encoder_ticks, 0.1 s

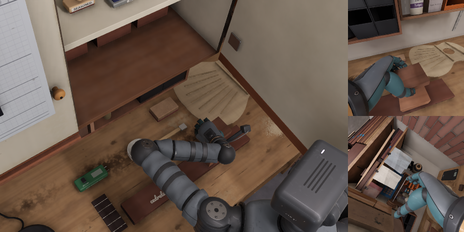R joints 66 71 -8 114 -86 52 -74, 415 -202 630, 31 94 14, 95 -32 0, 96, tips 15 -12 123, 21 106 124, 4 106 125, -13 107 122, -28 104 102. L joints 79 52 -98 132 23 -91 142, 464 153 163, 44 -29 -85, -67 -74 -9, 69, tips 16 -6 124, 21 -91 125, 4 -91 125, -12 -91 122, -28 -97 106. Torso joints 849. Camera -249 361 1317, 55 -4 -84, 11 -99 12
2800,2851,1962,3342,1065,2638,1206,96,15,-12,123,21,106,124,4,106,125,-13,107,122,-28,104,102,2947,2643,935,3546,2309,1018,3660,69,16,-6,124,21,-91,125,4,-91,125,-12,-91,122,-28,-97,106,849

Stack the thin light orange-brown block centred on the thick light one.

2800,2851,1963,3342,1066,2638,1206,96,15,-12,123,21,106,124,4,106,125,-13,107,122,-28,104,102,2926,2619,927,3528,2287,1009,3673,54,16,-37,120,21,-74,125,5,-82,125,-12,-87,122,-29,-97,107,849
